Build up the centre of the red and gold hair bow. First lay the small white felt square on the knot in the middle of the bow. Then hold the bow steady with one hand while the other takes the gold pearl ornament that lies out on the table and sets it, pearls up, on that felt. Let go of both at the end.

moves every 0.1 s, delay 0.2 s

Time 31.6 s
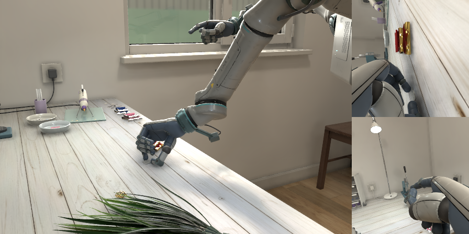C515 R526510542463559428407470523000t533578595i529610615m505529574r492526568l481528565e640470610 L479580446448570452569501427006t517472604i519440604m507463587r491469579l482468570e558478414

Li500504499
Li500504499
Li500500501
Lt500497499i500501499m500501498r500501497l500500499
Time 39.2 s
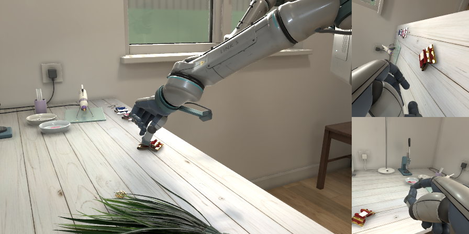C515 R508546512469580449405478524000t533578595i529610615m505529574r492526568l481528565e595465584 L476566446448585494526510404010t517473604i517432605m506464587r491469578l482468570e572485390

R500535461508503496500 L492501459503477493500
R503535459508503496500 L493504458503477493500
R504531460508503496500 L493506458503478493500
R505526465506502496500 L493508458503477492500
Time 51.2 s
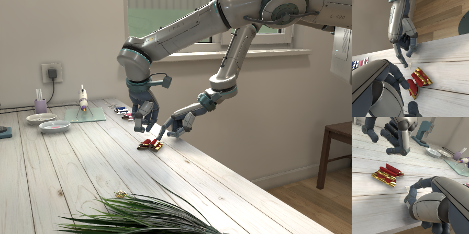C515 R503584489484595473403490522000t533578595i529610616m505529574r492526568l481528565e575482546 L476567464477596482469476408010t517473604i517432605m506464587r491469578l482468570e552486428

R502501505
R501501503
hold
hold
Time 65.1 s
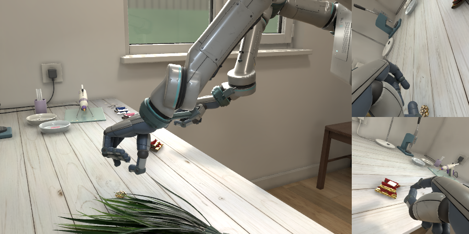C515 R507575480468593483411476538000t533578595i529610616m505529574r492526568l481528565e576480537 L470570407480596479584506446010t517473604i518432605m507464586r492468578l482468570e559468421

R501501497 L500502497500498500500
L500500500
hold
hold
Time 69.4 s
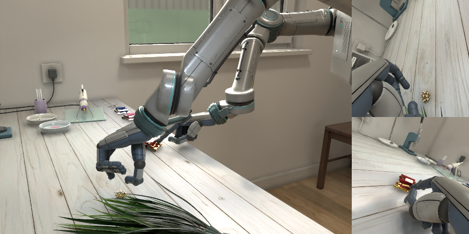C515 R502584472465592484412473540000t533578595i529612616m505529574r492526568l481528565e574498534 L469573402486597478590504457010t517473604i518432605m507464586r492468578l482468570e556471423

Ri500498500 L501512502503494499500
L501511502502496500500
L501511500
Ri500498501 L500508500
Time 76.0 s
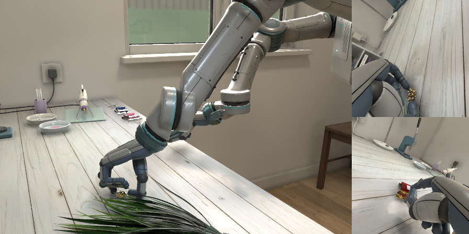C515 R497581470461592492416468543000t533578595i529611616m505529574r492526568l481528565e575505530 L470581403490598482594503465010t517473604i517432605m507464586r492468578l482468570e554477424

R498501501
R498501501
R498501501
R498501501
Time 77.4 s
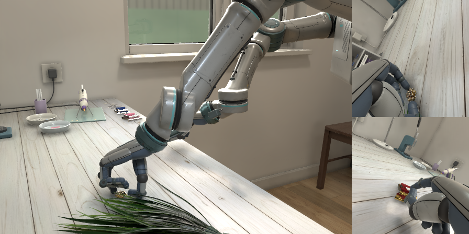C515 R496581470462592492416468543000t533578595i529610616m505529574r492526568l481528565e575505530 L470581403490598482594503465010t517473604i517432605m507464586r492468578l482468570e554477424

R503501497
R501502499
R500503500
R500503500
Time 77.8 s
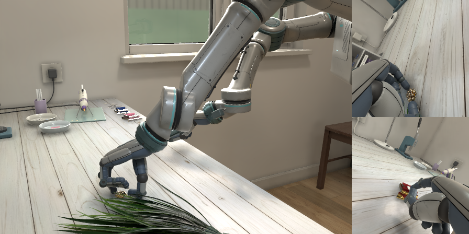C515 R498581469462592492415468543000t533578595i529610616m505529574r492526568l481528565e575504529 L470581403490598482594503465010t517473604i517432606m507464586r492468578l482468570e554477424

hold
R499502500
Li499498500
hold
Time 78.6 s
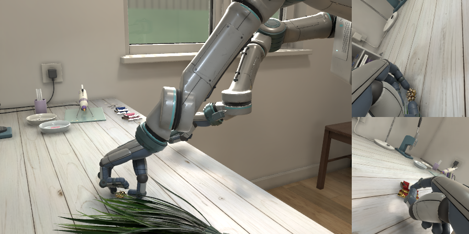C515 R498582469462592492415468543000t533578595i529610616m505529574r492526568l481528565e575505529 L470581403490598482594503465010t517473604i517432605m507464586r492468578l482468570e554477424

R499499500
R499498500
R500498500
R501498499
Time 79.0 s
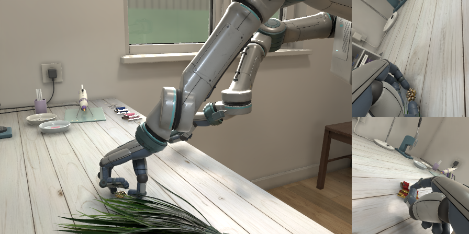C515 R498581469462592492415468543000t533578595i529610616m505529574r492526568l481528565e575504529 L470581403490598482594503465010t517473604i517432605m507464586r492468578l482468570e554477424

R502500499
R501502499 Li499499501
R500503499
R500504499 Li499499502
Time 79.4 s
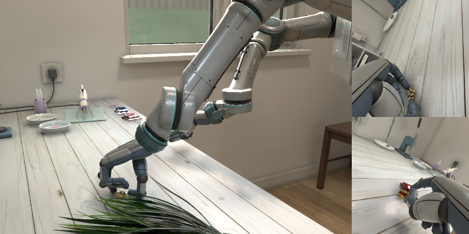C515 R498581469462592492415468543000t533578595i529610616m505529574r492526568l481528565e575504529 L470581403490598482594503465010t517473604i517432605m507464586r492468578l482468570e554477424

R500504500
hold
hold
hold
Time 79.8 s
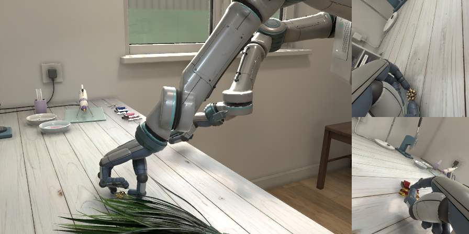C515 R499582468462592492415468543000t533578595i529610616m505529574r492526568l481528565e576505529 L470581403490598482594503465010t517473604i517432606m507464586r492468578l482468570e554477424

Li500498501
hold
hold
hold
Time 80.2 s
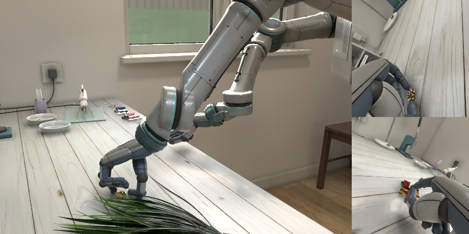C515 R499582468462592492415468543000t533578595i529610616m505529574r492526568l481528565e576505529 L470581403490598482594503465010t517473604i518432606m507464586r492468578l482468570e554477424

R498500500
R498500501 Li499498500
R498500501
R498500501
R498500501
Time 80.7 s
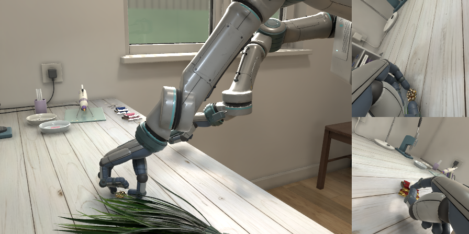C515 R498582469462592492415468543000t533578595i529610616m505529574r492526568l481528565e575505529 L470581403490598482594503465010t517473604i518432606m507464586r492468578l482468570e554477424

R498500501
R498500501
R498501500
hold
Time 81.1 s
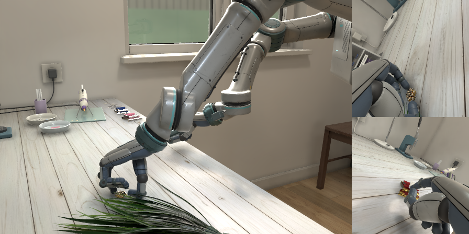C515 R497582469462592492415468543000t533578595i529610616m505529574r492526568l481528565e575505529 L470581403490598482594503465010t517473604i517432605m507464586r492468578l482468570e554477424

hold
hold
hold
R500500500
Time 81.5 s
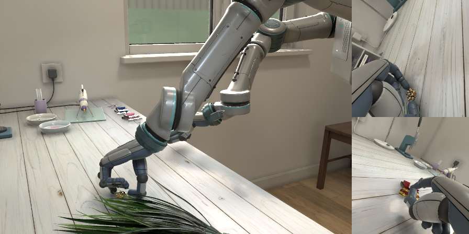C515 R497582469462592492415468543000t533578595i529610616m505529574r492526568l481528565e576505529 L470581403490598482594503465010t517473604i517432605m507464586r492468578l482468570e554477424

R500499500 Li499499501
R500499500
hold
Li499499502
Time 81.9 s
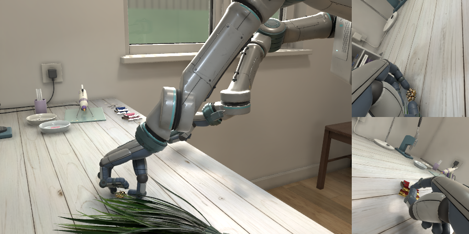C515 R497582469462592492415468543000t533578595i529610616m505529574r492526568l481528565e575505529 L470581403490598482594503465010t517473604i517432605m507464586r492468578l482468570e554477424

hold
hold
hold
hold
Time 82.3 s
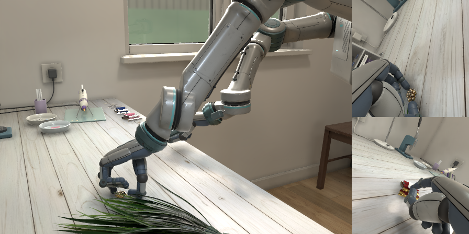C515 R497581469462592492415468543000t533578595i529610616m505529574r492526568l481528565e575505529 L470581403490598482594503465010t517473604i517432606m507464586r492468578l482468570e554477424

hold
R499499500
hold
R499499500 Li499498500
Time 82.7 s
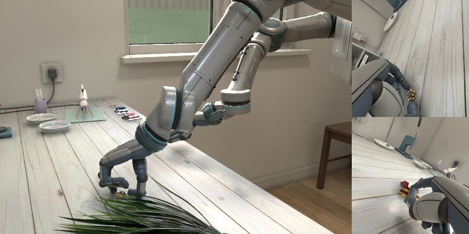C515 R497581469462592492415468543000t533578595i529610616m505529574r492526568l481528565e575505529 L470581403490598482594503465010t517473604i517432606m507464586r492468578l482468570e554477424

hold
R498500500
R498500501
hold
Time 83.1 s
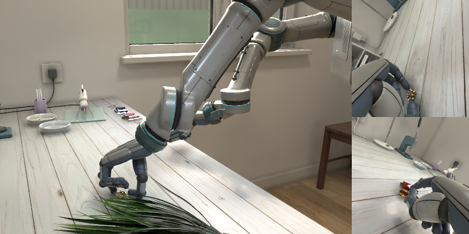C515 R497581469462592492415468543000t533578595i529610616m505529574r492526568l481528565e575504529 L470581403490598482594503465010t517473604i517432605m507464586r492468578l482468570e554477424

R499501500
hold
hold
R500500500
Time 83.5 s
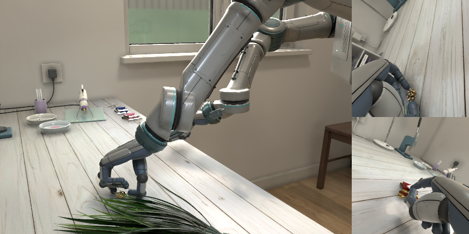C515 R496581469462592492415468543000t533578595i529610616m505529574r492526568l481528565e575504529 L470581403490598482594503465010t517473604i517432605m507464586r492468578l482468570e554477424

hold
hold
hold
L500501500
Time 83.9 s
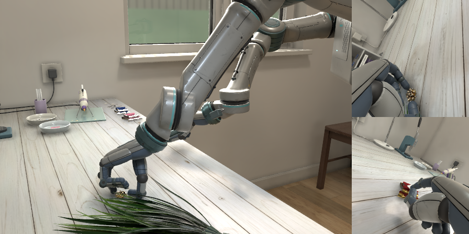C515 R497581469462592492415468543000t533578595i529610616m505529574r492526568l481528565e575504529 L470581403490598482594503465010t517473604i517432605m507464586r492468578l482468570e554477424

R499499500 L500499500
R499497500 L500496500
R500496500 L500493500i500500501
R502495501 L500490500i500501500
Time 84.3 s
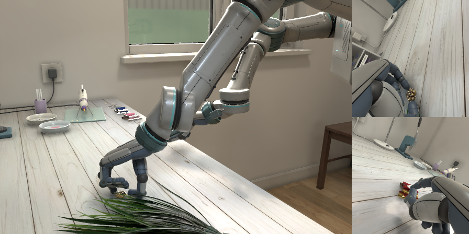C515 R496581469462592492415468543000t533578595i529610616m505529574r492526568l481528565e575504529 L470581403490598482594503465011t517473604i517431605m507464586r492468578l482468570e554477424

R504494502 L500488501
R506495505 L500487501i500501499
R509495507 L500487501
R509496507 L500489502
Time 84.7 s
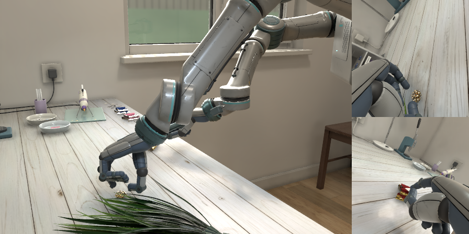C515 R498578470462592492415468543000t533578595i529610616m505529574r492526568l481528565e575501532 L470576403490598482594503465011t517473604i517431606m507464586r492468578l482468570e555473426

R507497506 L500490502
R504499504
L500499501
hold
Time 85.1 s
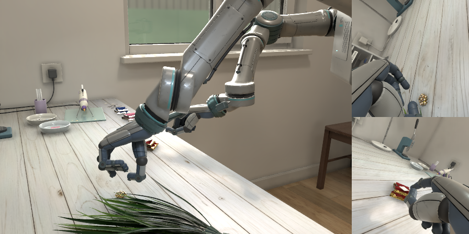C515 R501577473462592492415468543000t533578595i529610616m505529574r492526568l481528565e574498535 L470572404490598481594503465010t517473604i517432605m507464586r492468578l482468570e556470427

hold
hold
hold
hold
R500499499
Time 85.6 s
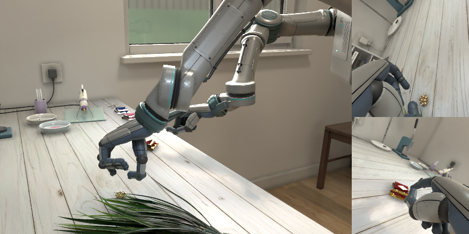C515 R501577473462592492415468543000t533578595i529610616m505529574r492526568l481528565e574498535 L470571404490598482594503465010t517473604i517432605m507464586r492468578l482468570e556470428

hold
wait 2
R504496510 L501496509498503501500
R509491521e498489525 L502493521496505501500
R513489532e499484533 L504490534494508502500e507482505
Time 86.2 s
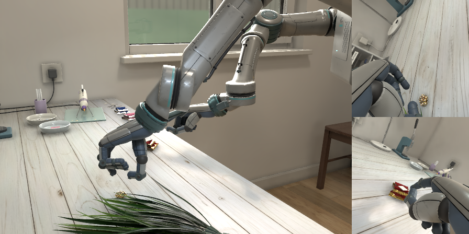C515 R501576473462592492415468543000t533578595i529610616m505529574r492526568l481528565e574498535 L470571404490598482594503465010t517473604i517432605m507464586r492468578l482468570e556470428

R515491539 L505490543492511502500t500498500e509481502
R516494542 L506492546492511502500t500497499i500503499m500500499r500501498l501500499e508483504
R517495542500500500500 L506494548492511502500t500497500i500503500m499500500r499500500l501500501
R517496542 L506497547491511502500i500503499m500500499r500501499l501500500
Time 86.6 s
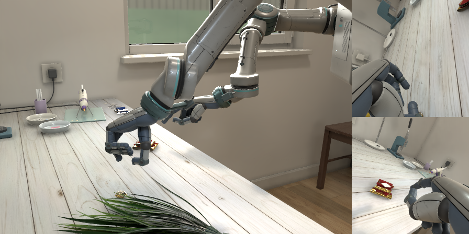C515 R506572486461592492416468543000t533578595i529610616m505529574r492526568l481528565e574491548 L472568417485595474589502454010t517473604i517432605m507464586r492468578l482468570e559463429

R517495542 L506498548491512503500t500501500i500500501m500500501r500500501l500500501
R513496533 L506499547492512503500t500499499i500502499m500500499r500500499l500500499
R509497523 L506501546492511502500t500501500i500500501m500500501r499500500l500500501
R505498511 L506503546492511502500t500500501i500500499r499500500
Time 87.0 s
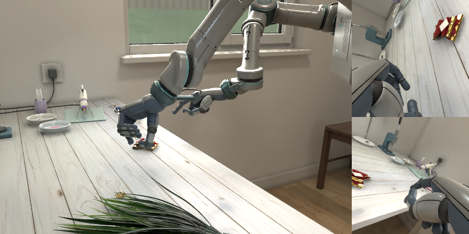C515 R514570504461592492416468543000t533578595i529610616m505529574r492526568l481528565e578483564 L474566438476591465580498440006t517470604i518434605m506464586r491469578l482468570e560458447

L506504547492511502500i500499500r500500501
L506505547491512502500r501500500e511507532
L506507545492511502500e509506523
L504507535494509502500r500500499e506507518
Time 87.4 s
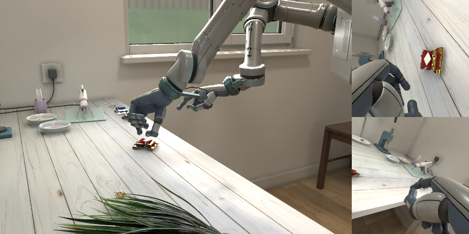C515 R516569510461592492415468543000t533578595i529610616m505529574r492526568l481528565e580481569 L476566458467585459569492428006t517470604i518434605m507464587r491469578l481468571e565461468

L503506524495506502500e504506513
L502504514498504501500e502504507
Le501501502
R500500500 L500500500500500500500
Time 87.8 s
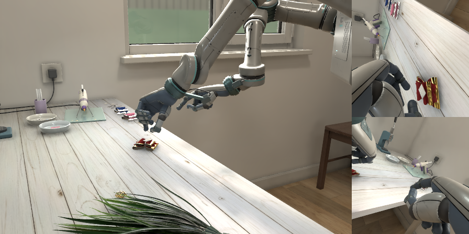C515 R516569510461592492416468543000t533578595i529610616m505529574r492526568l481528565e580481569 L478569475458579455558486420006t517470604i518434605m507464587r491469578l482468571e568463476

hold
hold
L498503498
L496507496499500500500e494504494
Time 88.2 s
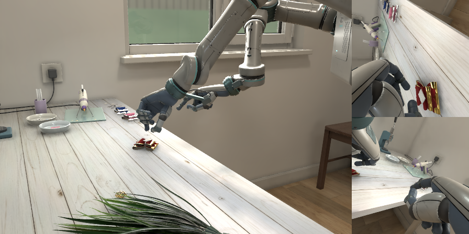C515 R516569510461592492415468543000t533578595i529610616m505529574r492526568l481528565e580481569 L478569476458579456557486419006t517470604i518434605m507464587r491469578l482468571e568464477

L496508495499501500500
L497508496
L499506498
L500504499e497502497
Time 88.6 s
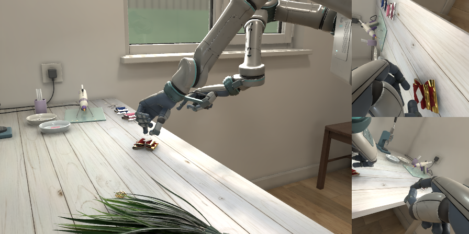C515 R516569510461592492415468543000t533578595i529610616m505529574r492526568l481528565e580481569 L477572474457579455557485419006t517470604i518434605m507464587r491469578l482468571e566466475

L500503500e497501496
Le498501498
hold
L500500500
